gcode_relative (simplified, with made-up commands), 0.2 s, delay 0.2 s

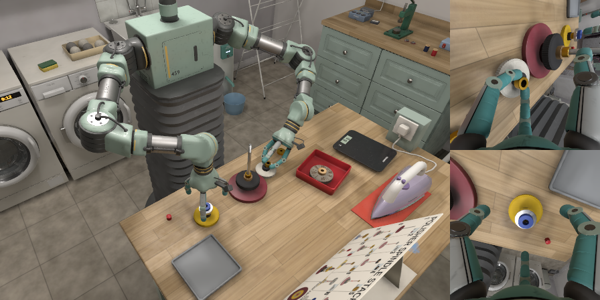R 509 -195 95, 0 0 -100, -17 -99 0, 125, tips 0 -71 146, 61 35 147, -61 35 147. L 478 126 49, 11 -74 -67, 30 -62 73, 72, tips 0 93 142, 13 -6 150, -21 -12 147. Base. Camera 1085 -547 941, -59 44 -68, 60 80 0

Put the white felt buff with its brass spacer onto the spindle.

T1 G91 G1 X0.0 Y0.0 Z0.0 A0.0 B0.0 C0.0 S124.4
T2 G91 G1 X0.2 Y-3.7 Z-2.3 A0.0 B0.0 C0.0 S57.3
